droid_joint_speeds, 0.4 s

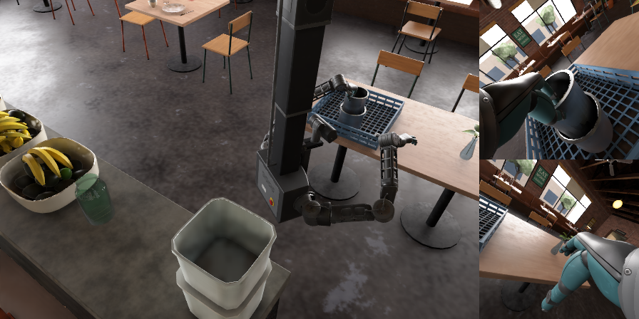R joints 108 37 -70 92 -119 78 -134, 638 -126 1019, 40 5 -92, 91 13 40, 96, tips 15 -12 123, 21 104 125, 4 106 125, -13 106 122. L joints 107 49 -67 76 59 -88 33, 661 388 1004, 20 10 -98, -95 -24 -22, 0, tips 15 -38 124, 21 -51 126, 4 -52 123, -13 -54 120. Torso joints 8. Base. Camera -730 -1186 2334, 27 68 -69, 93 -37 0

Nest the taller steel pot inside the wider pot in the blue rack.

[0.00, 0.00, 0.00, 0.00, 0.00, 0.00, 0.00, 0.00, 0.000, 0.000, 0.000, 0.000, 0.000, 0.000, 0.000, 0.000, 0.000, 0.000, 0.000, 0.000, -0.25, 0.18, 0.00, 0.30, -0.05, 0.14, 0.17, 1.00, 0.000, 0.000, 0.000, 0.000, 0.000, 0.000, 0.000, 0.000, 0.000, 0.000, 0.000, 0.000, 0.000, 0.000, 0.000, 0.000]
